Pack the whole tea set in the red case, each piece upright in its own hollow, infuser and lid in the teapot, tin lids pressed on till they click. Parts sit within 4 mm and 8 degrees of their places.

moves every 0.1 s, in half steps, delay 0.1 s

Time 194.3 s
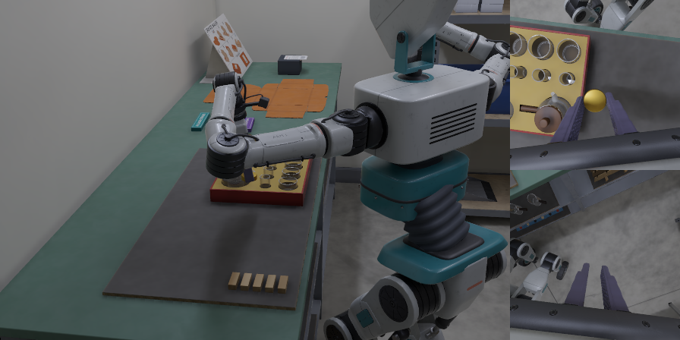C525 R629660739500600500566500575023e692623712 L491673625517599501510500401044e477626554

L513478599500498500500e476480596
L514490600502498499500
L514496600502498499500
L512498601
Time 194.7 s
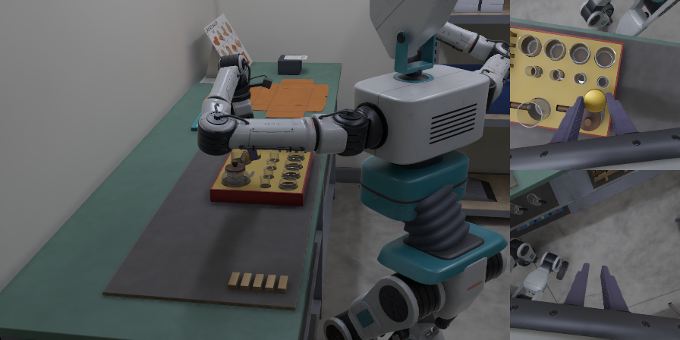C525 R629660739500600500566500575023e692623712 L495669650518598501512499401044e473622577

L513500603501496502500
L513502603
L512502601503498501500
L512502601503498501500
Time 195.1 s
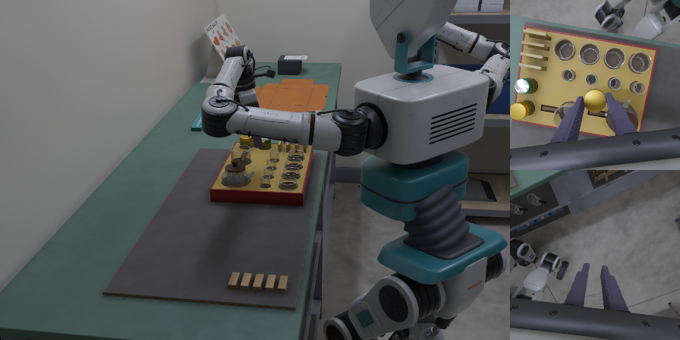C525 R629660739500600500566500575023e692623712 L498669670518598501514498401044e476621600

L513504603504498502500
L513506603504496502500
L510508602
L510510598501498502500
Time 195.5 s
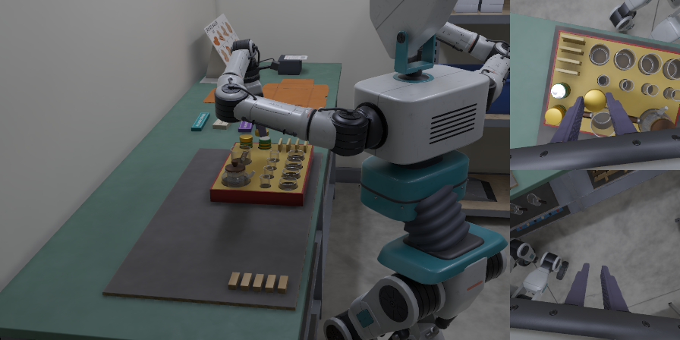C525 R629660739500600500566500575023e692623712 L501670693518598502516499401044e486619621

L510514586
L507518567503498501500
L502520537
L498522511
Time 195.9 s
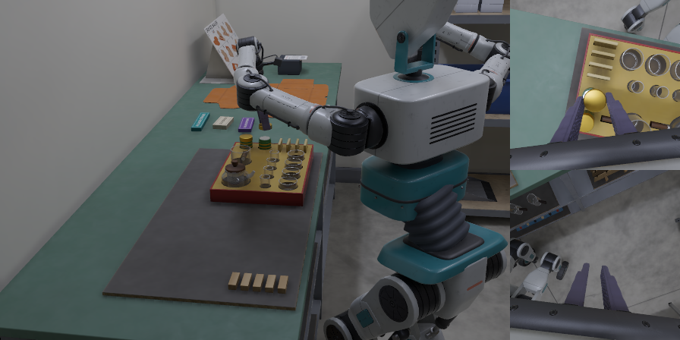C525 R629661739500600500566500575023e692623712 L504673710518598502518499402044e497620634

L496518500
L497514499
hold
hold
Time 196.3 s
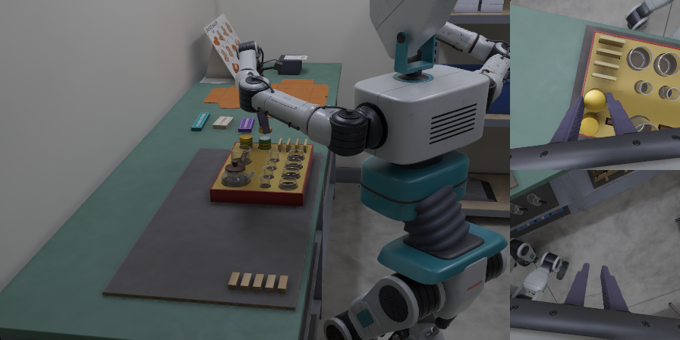C525 R629660739500600500566500575023e692623712 L504676710517598503518500402044e496621634

hold
L496508500
L496516500
L498520501
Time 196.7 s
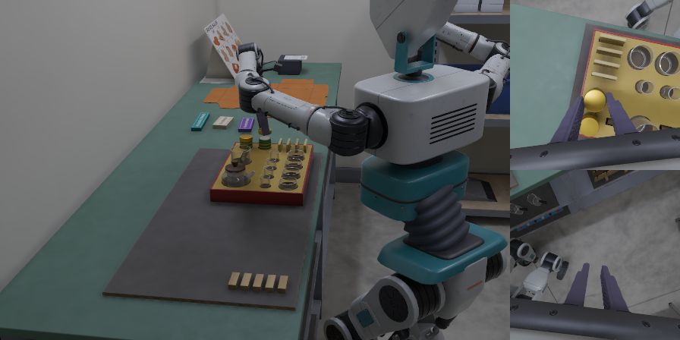C525 R629660739500600500566500575023e692623712 L503679710518598503518500402044e496622634

L498520501
L500518500
L500516500
L500514500
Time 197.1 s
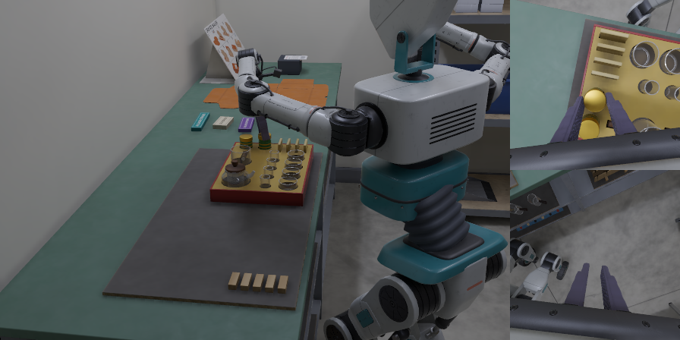C525 R629660739500600500566500575023e692623712 L503683710517598503518500402044e496624634

L500510500
hold
hold
L500510500
L503516501
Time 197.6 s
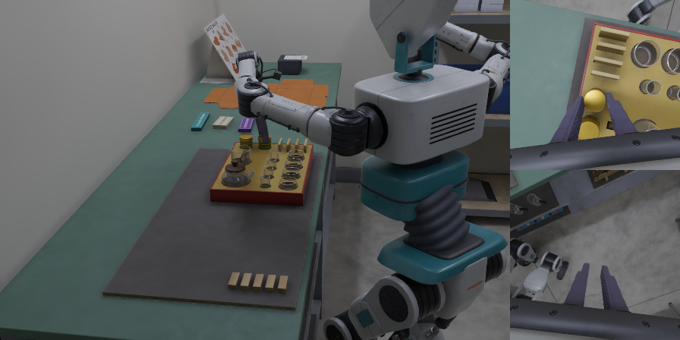C525 R629660739500600500566500575023e692623712 L503683710518598503518500402044e495625634

L503522501
L503526501
L503530501
L503532501
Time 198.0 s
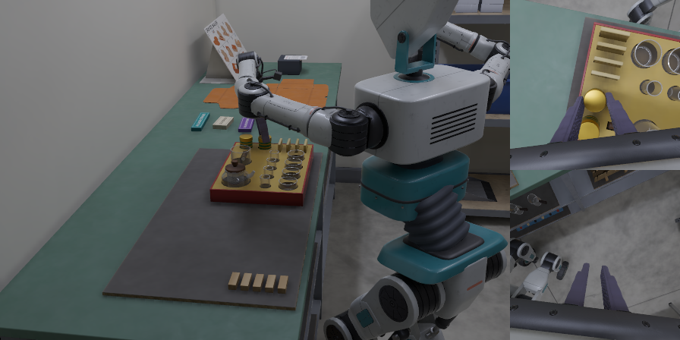C525 R629660739500600500566500575023e692623712 L503684710517598504518500402044e495625633

hold
hold
hold
L500514500
L499498498
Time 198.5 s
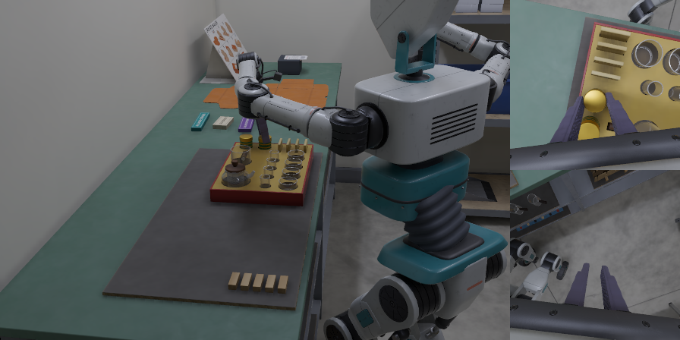C525 R629660739500600500566500575023e692623712 L503684710518598504518501402044e495625633

L500484500498500501500
L500474500
L500480500
L500494500
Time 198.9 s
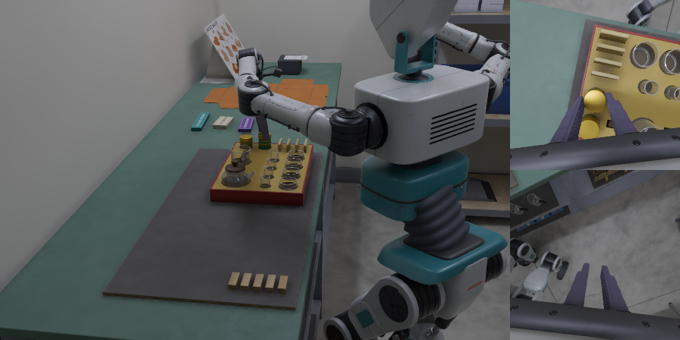C525 R629660739500600500566500575023e692623712 L503680710517599503518500402044e496623634

hold
hold
L500510500
L500520500
L500520500
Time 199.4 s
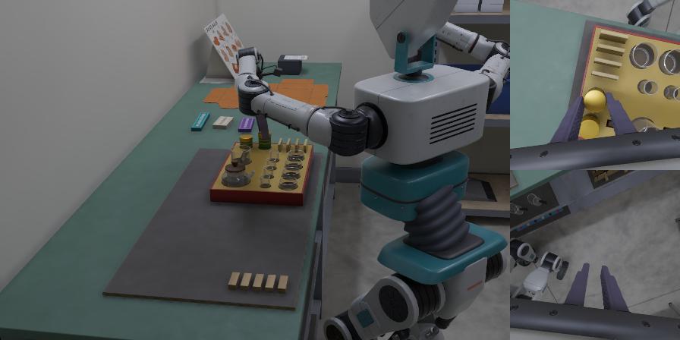C525 R629660739500600500566500575023e692623712 L503683710517598503518500402044e496624634

L500512500500500500510
L500504500500500500509
hold
hold
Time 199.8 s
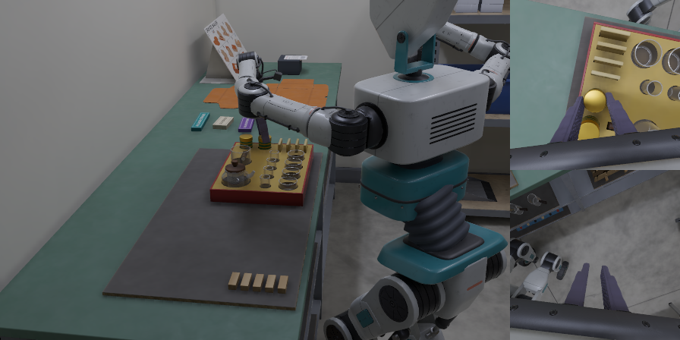C525 R629660739500600500566500575023e692623712 L503684710517598503518500402051e496625634

L500498500
L500476500
L502452496
L510444475
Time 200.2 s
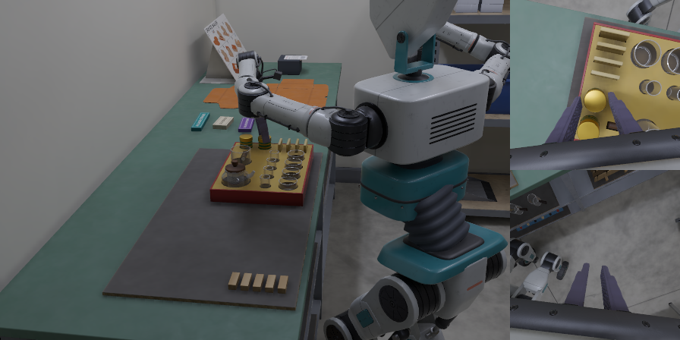C525 R628660739500600500566500575023e692623712 L503680710517598503518500402053e496622634

L518446450500500500540
L524450430500500500540
L532452416499500498540
L534454408499500498539
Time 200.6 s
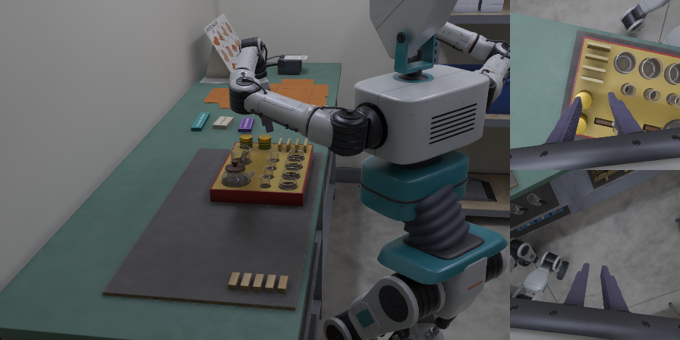C525 R629660739500600500566500575023e692623712 L509667696517599504518501402082e486618621

L532458409
L529470422
L523484443e484488460
L513494468
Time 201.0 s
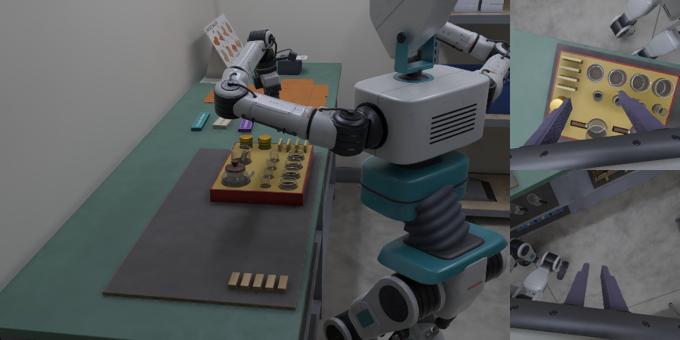C525 R629660739500600500566500575023e692623712 L515660679516599504518501402100e480615608

hold
hold
hold
hold
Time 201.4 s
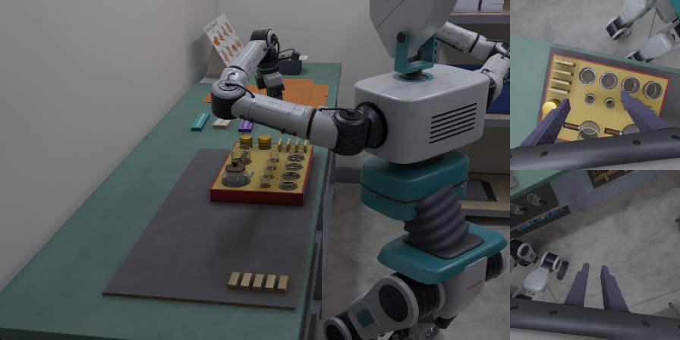C525 R629660739500600500566500575023e692623712 L515660677517598503518500402100e480615607

hold
L500500500
hold
hold
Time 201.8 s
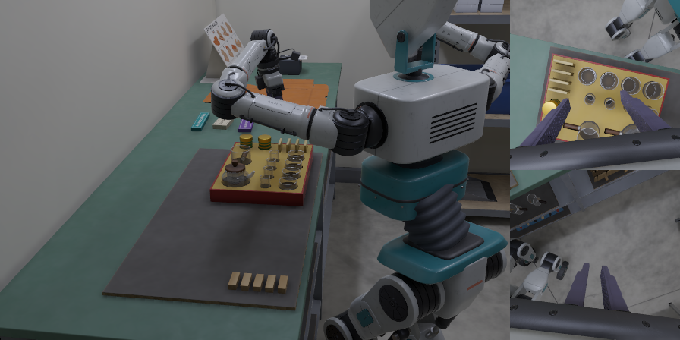C525 R629660739500600500566500575023e692623712 L515660677517598503518500402100e480615607

hold
hold
hold
hold
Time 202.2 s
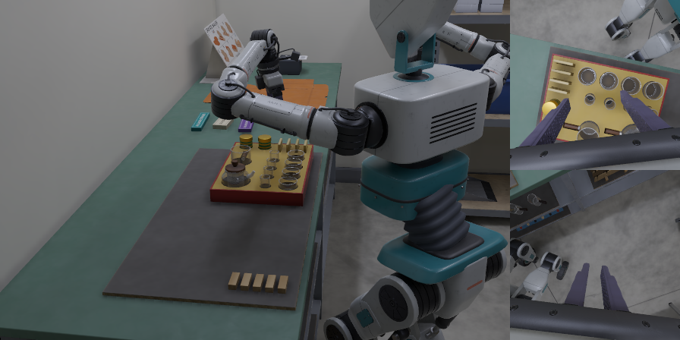C525 R629660739500600500566500575023e692623712 L515660677517598503518500402100e480615607

done
